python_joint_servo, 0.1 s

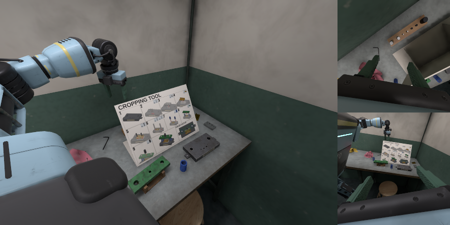R joints 30 47 28 121 -51 84 -63, 371 -297 322, 18 97 -15, 93 -12 35, 110. L joints 4 102 28 83 -83 95 28, 426 627 269, 5 7 -100, 51 -86 -3, 72. Torso joints 425. Base. Head 42 34. Camera 170 59 553, 62 56 -56, 67 -74 0
right.servo_j([0.526, 0.816, 0.493, 2.107, -0.893, 1.460, -1.092])
right.gripper.move(0.110)
left.servo_j([0.068, 1.783, 0.487, 1.440, -1.456, 1.655, 0.496])
left.gripper.move(0.072)
torso.move(0.425)
base.move(0.000, 0.000, 0.000)
head.move(0.733, 0.592)

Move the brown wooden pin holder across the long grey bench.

right.servo_j([0.526, 0.816, 0.493, 2.108, -0.893, 1.460, -1.091])
left.servo_j([0.097, 1.677, 0.479, 1.447, -1.500, 1.595, 0.177])
head.move(0.732, 0.595)
